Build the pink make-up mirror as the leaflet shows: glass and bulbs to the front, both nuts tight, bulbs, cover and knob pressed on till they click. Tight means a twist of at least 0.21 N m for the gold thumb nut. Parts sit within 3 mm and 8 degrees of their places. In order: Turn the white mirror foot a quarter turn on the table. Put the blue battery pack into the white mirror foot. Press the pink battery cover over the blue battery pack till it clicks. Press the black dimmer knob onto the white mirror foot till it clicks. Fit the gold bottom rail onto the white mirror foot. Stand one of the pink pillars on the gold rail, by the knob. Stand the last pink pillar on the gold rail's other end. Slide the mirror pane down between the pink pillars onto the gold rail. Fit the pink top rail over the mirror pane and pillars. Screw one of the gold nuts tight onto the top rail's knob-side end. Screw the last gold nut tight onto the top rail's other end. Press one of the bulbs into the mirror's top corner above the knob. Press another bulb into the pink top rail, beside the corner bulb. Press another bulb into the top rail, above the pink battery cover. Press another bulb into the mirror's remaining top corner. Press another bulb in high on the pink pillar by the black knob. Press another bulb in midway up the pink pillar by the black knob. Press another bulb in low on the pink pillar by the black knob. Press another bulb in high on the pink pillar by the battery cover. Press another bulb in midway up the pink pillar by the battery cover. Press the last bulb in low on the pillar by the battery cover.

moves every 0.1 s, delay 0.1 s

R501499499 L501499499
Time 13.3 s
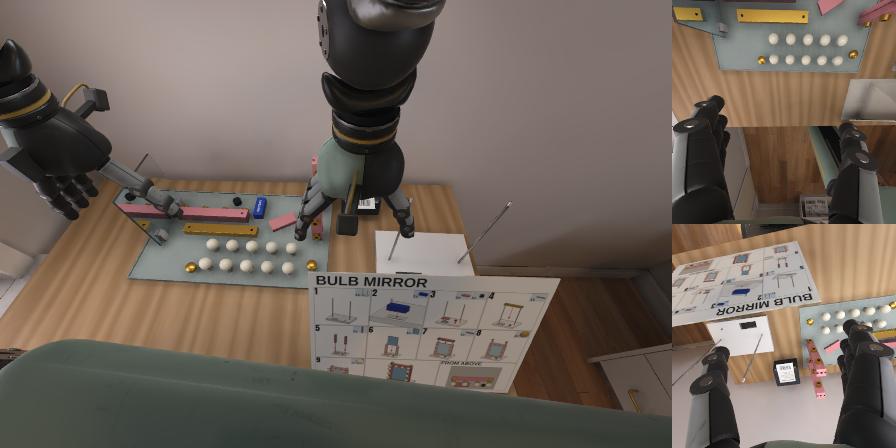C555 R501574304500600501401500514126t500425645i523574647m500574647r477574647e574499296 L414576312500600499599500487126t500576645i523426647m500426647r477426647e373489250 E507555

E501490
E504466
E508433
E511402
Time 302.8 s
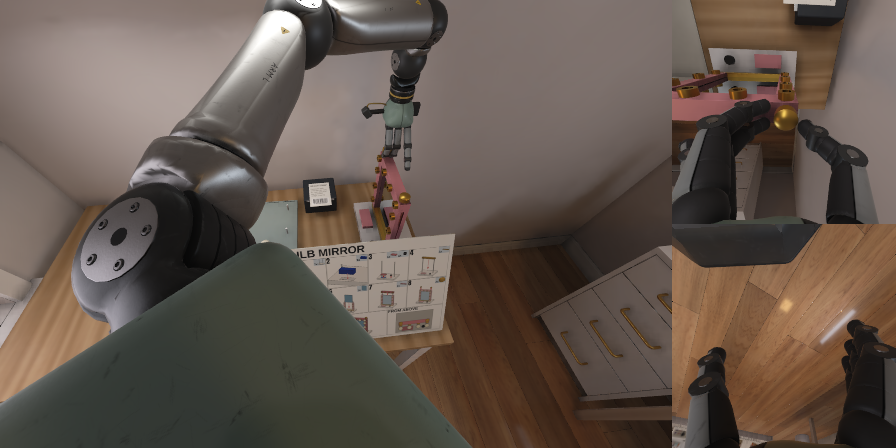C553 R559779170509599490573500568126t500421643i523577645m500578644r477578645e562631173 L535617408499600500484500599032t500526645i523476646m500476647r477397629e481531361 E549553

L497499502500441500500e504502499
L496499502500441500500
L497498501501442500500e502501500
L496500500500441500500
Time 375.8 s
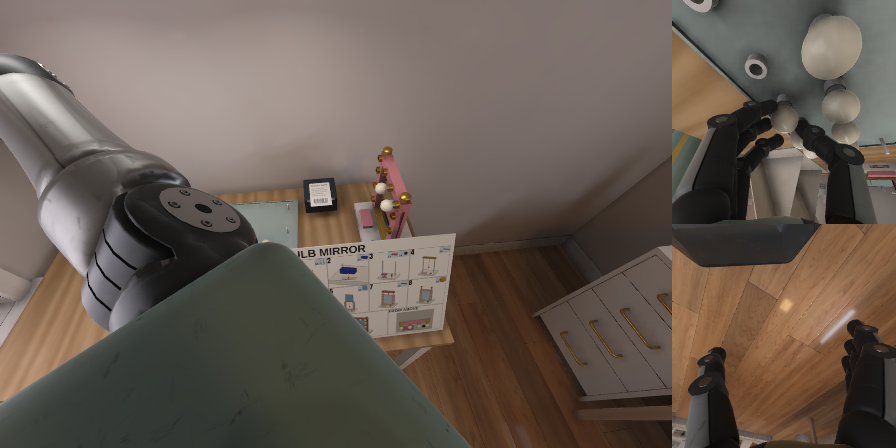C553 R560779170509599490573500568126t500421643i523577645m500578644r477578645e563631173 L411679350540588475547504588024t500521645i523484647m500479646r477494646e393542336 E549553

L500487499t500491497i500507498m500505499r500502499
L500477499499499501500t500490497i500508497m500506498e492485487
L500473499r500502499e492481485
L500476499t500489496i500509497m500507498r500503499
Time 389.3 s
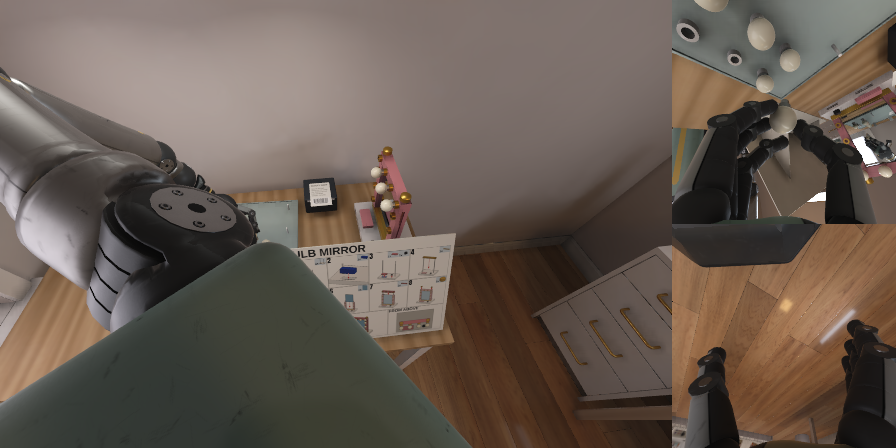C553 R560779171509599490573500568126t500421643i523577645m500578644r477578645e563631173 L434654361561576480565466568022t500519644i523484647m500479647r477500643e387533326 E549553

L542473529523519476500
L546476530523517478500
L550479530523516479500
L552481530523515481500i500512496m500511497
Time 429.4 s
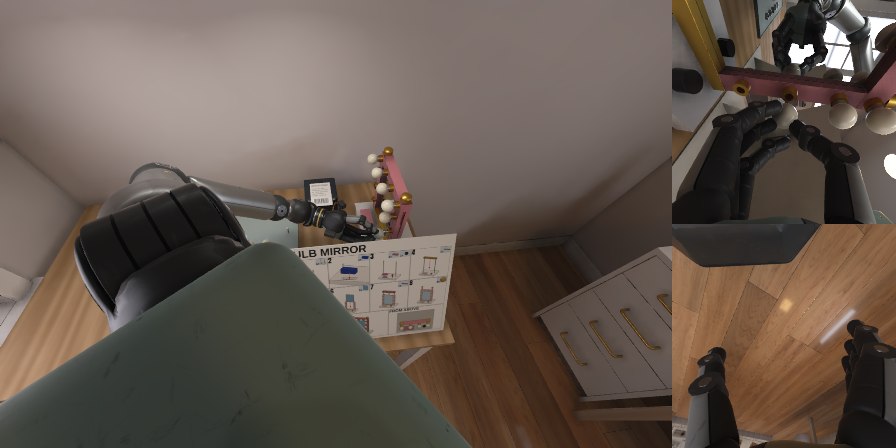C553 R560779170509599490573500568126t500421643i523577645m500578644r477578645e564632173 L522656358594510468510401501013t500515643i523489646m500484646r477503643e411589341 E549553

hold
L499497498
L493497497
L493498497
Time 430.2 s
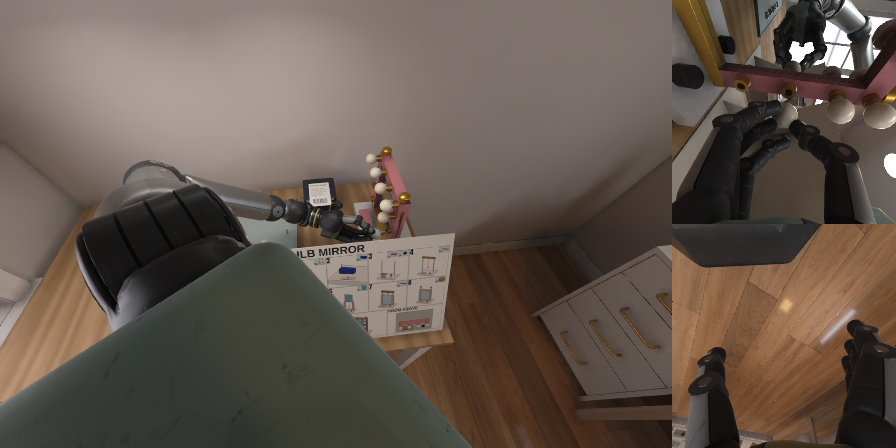C553 R559779170509599490573500568126t500421643i523577645m500578644r477578645e563631173 L519655357594510468510401501013t500515644i523489647m500484646r477503643e408588341 E549553

hold
L505499499
L509499499
L509499500i500513495m500511496r500501500
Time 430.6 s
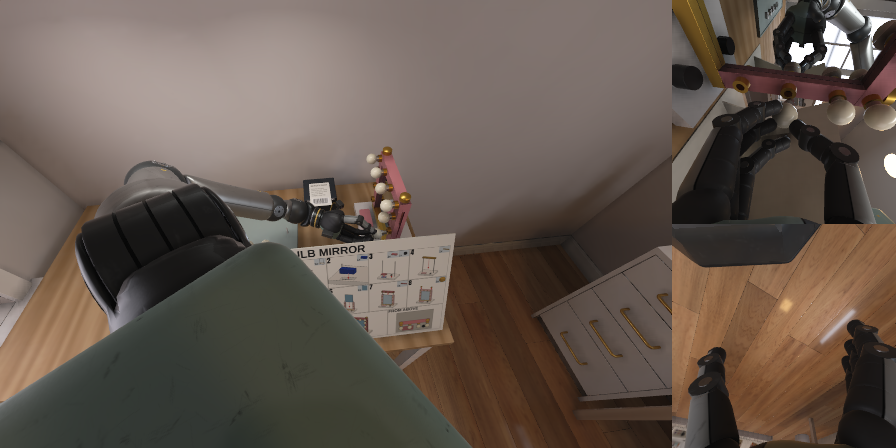C553 R559779170509599490573500568126t500421643i523577645m500578644r477578645e563631173 L521655357594509468510401501013t500515644i523489647m500484646r477503643e409588341 E549553

L507498500
L507498500
L507498499501500500500
hold
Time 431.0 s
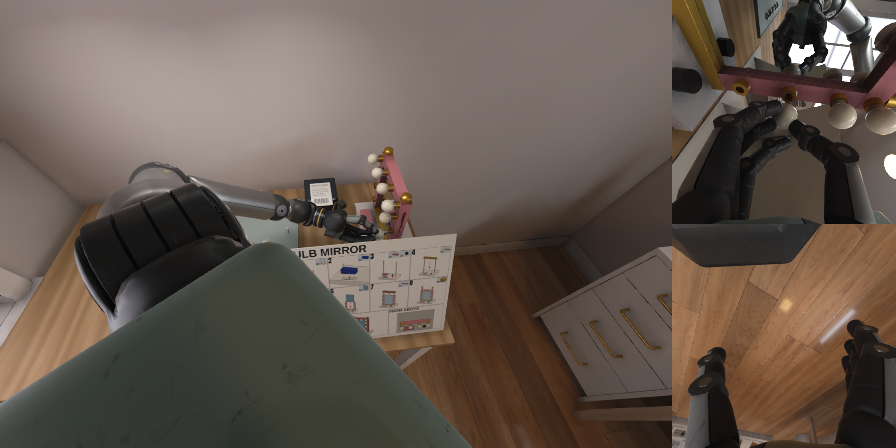C553 R560779170509599490573500568126t500421643i523577645m500578644r477578645e564632173 L522655358594510468511401501013t500514643i523489647m500484646r477503643e411589341 E549553

hold
L499497498t500492498i500514494e497501497
L493497498
L493499498
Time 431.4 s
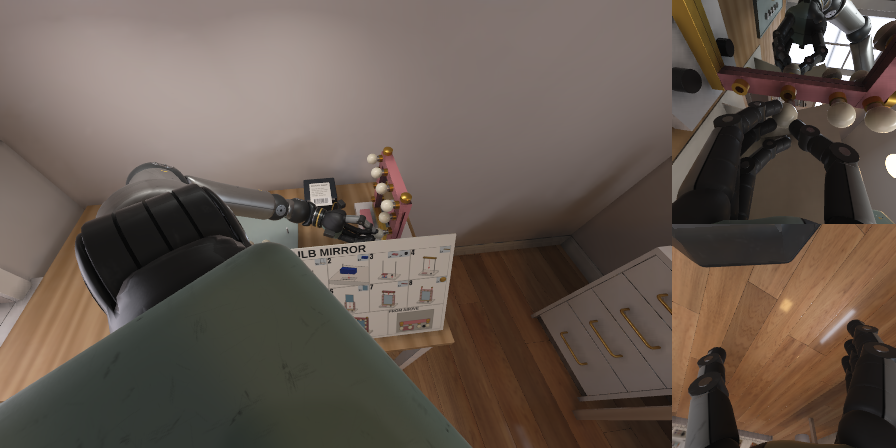C553 R560779170509599490573500568126t500421643i523577645m500578644r477578645e563631173 L521655357594510468510401500011t500514644i523491646m500485645r477504643e409589340 E549553

Lt500489495i500504499m500504500r500501500
Lt500491496i500500501m500501501
L499499498t500504504i500494505m500495504r500492504
Lt500503504i500496504m500500503
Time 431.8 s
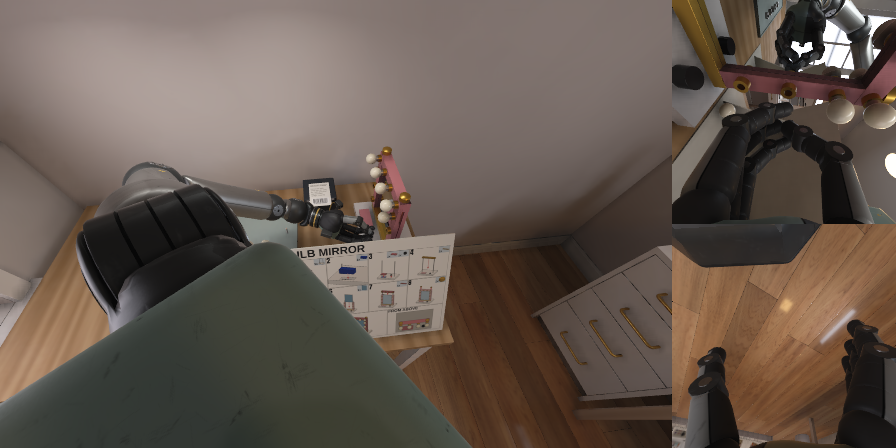C553 R559779170509599490573500568126t500421643i523577645m500578644r477578645e563631173 L519655357594510468510401500000t500505641i523500643m500491644r477504643e408588340 E549553

hold
L501499499t500498501m500505500
L506499500t500497501m500506500
L509498501t500495498i500503499m500504499r500503499
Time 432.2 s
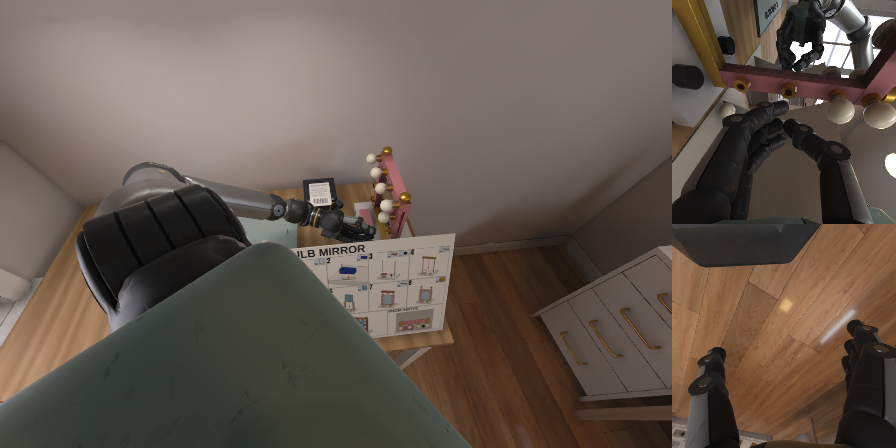C553 R559779170509599490573500568126t500421643i523577645m500578644r477578645e563631173 L520655357594510468510401500000t500508645i523496647m500492647r477496647e409589340 E549553

L509498501t500488494i500506497m500507497r500506497
L506499500t500491496i500504498m500506497r500504498
Lt500498499i500499500m500503498r500499500
Lt500500499
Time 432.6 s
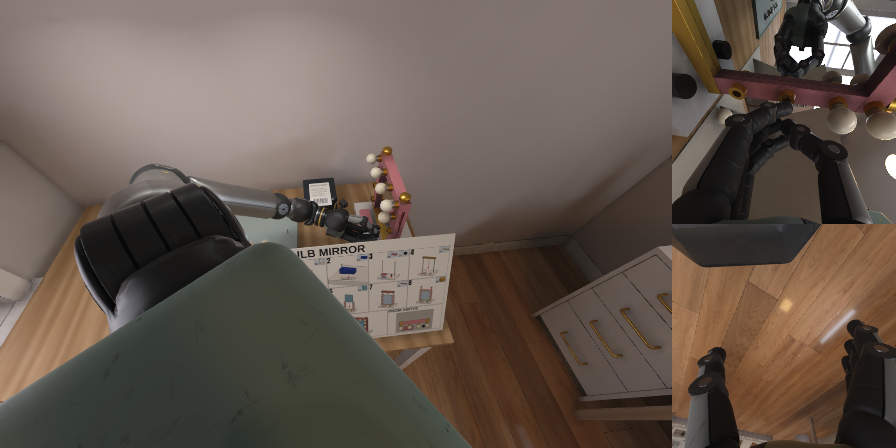C553 R559779170509599490573500568126t500421643i523577645m500578644r477578645e563631173 L523655358594510468510401500000t500505644i523501645m500492647r477500645e410590341 E549553

Lt500501500m500503499
hold
L501499499
L502499499t500498500m500503499
L504499499
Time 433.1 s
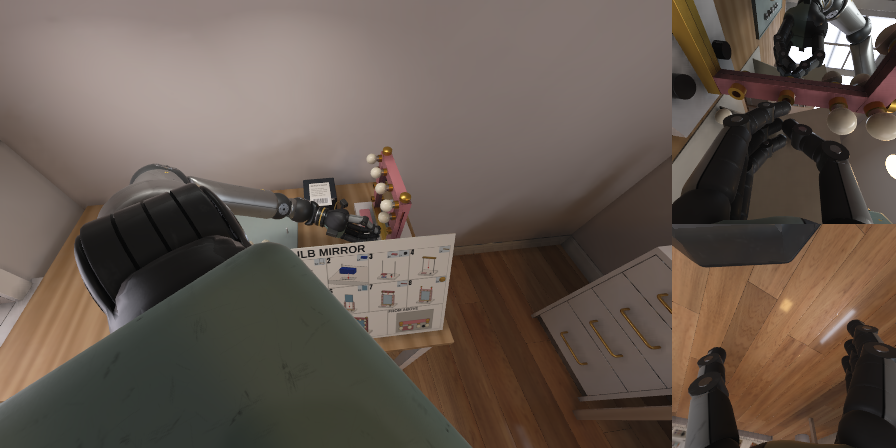C553 R559779170509599490573500568126t500421643i523577645m500578644r477578645e563631173 L523655358594510468510401500000t500507644i523498645m500492647r477498645e410590341 E549553

L504499499t500498499
L504499499
hold
hold
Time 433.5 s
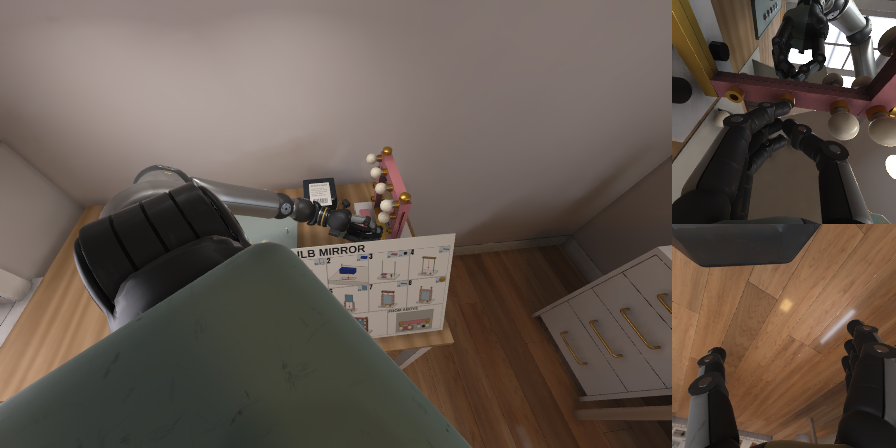C553 R559779170509599490573500568126t500421643i523577645m500578644r477578645e563631173 L525655358594510468510401500000t500506644i523498645m500492647r477498645e411591341 E549553

hold
L499499499
L498499499
hold
hold
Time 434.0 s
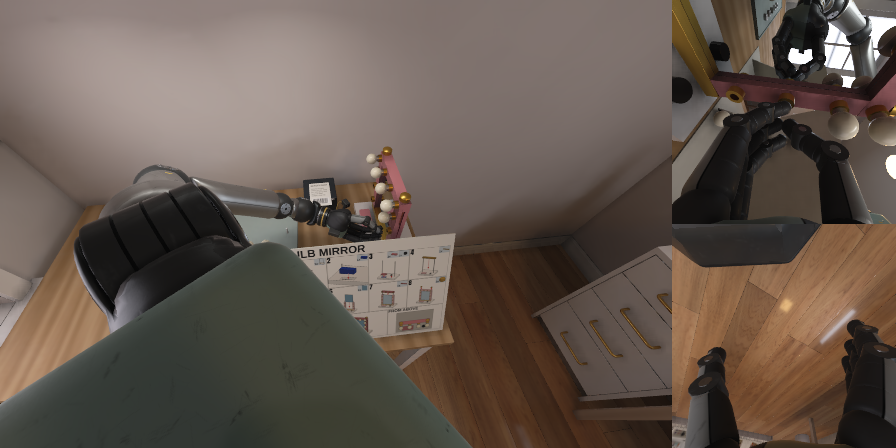C553 R559779170509599490573500568126t500421643i523577645m500578644r477578645e563631173 L525655358594510468511401500000t500507644i523498645m500492647r477498645e411590341 E549553

hold
L501499499
L502499499
L502499499
hold
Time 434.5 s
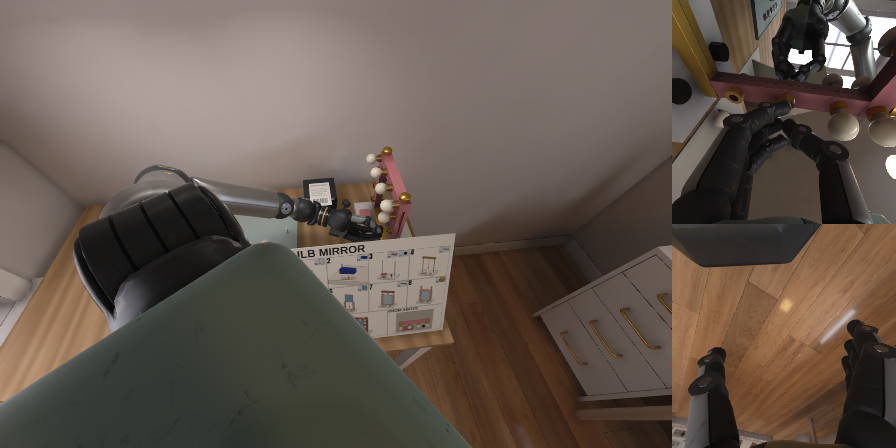C553 R559779170509599490573500568126t500421643i523577645m500578644r477578645e563631173 L525655358594510468510401500000t500507644i523498645m500492647r477498645e411591341 E549553

hold
hold
L499499498
L498499498
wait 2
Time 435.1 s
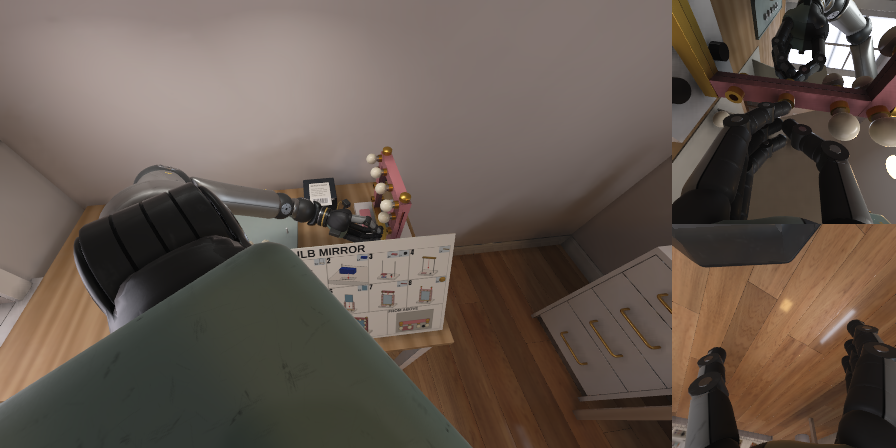C553 R559779170509599490573500568126t500421643i523577645m500578644r477578645e563631173 L525655358594510468511401500000t500507644i523498645m500492647r477498645e411590341 E549553

hold
L501499500
L502499500
hold
hold
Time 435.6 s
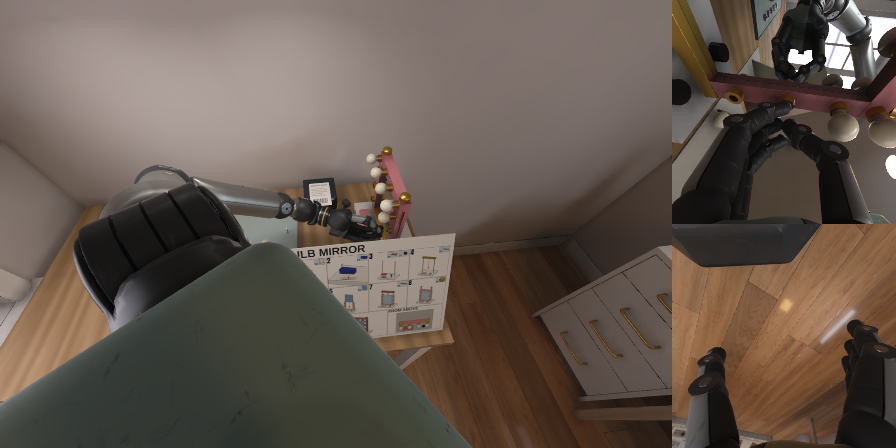C553 R559779170509599490573500568126t500421643i523577645m500578644r477578645e563631173 L525655358594510468510401500000t500507644i523498645m500492647r477498645e411591341 E549553

hold
L499499498
L498499498
hold
hold
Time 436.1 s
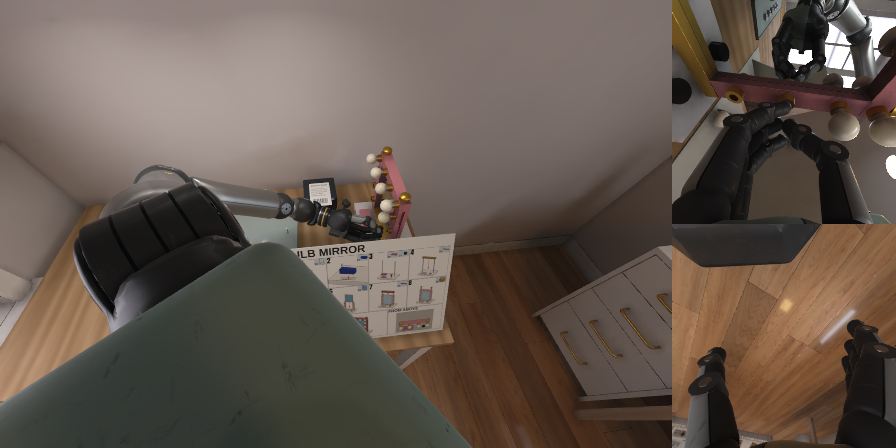C553 R559779170509599490573500568126t500421643i523577645m500578644r477578645e563631173 L525655358594510468511401500000t500507644i523498645m500492647r477498645e411591341 E549553

hold
L501499499
L502499499
L502499499
hold
